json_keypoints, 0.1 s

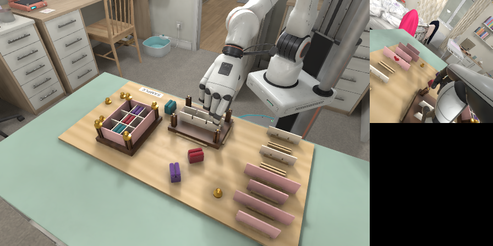R 539 259 119, 3 2 -100, 73 68 4, 37, tips 22 26 169, 22 106 168, 9 62 106, -14 57 94, -31 56 85. Camera 853 740 632, -25 -67 -70, -94 35 1
{"arm": {"points": [535.6, 256.9, 238.7, 518.5, 239.7, 117.8, 560.1, 278.7, 119.8], "thumb": [21.9, 25.7, 169.2], "index": [22.2, 106.2, 168.3], "middle": [9.1, 61.9, 105.6], "ring": [-13.9, 57.2, 93.8], "little": [-30.6, 55.6, 84.8]}}

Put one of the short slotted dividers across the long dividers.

{"arm": {"points": [518.6, 277.2, 237.9, 503.0, 262.4, 117.3, 539.4, 296.0, 118.7], "thumb": [21.9, 28.7, 161.2], "index": [24.2, 96.2, 156.2], "middle": [9.1, 61.9, 105.5], "ring": [-14.0, 57.4, 93.6], "little": [-30.3, 55.7, 84.8]}}
